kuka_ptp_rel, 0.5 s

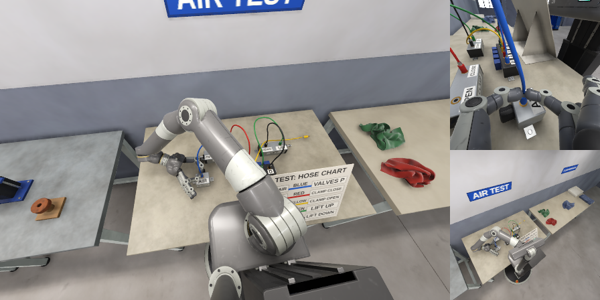R joints -23 72 35 84 -94 141 -134, 371 208 91, -37 -85 -37, -92 40 0, 3, tips 0 -16 160, 30 114 166, 0 10 161, -30 114 165. Torso joints 843. Base. Camera 9 145 849, 54 -9 -84, -16 -99 0

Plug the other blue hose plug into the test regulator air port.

PTP_REL {A1 0.31, A2 0.28, A3 0.47, A4 0.65, A5 0.28, A6 -0.65, A7 1.23}
GRIP(0.0)
SET_thumb({thumb_x 0.0, thumb_y 3.4, thumb_z -2.5})
SET_index({index_x 0.0, index_y -4.2, index_z 2.4})
SET_middle({middle_x 0.0, middle_y -5.0, middle_z -3.0})
SET_ring({ring_x 0.0, ring_y -4.0, ring_z 2.1})
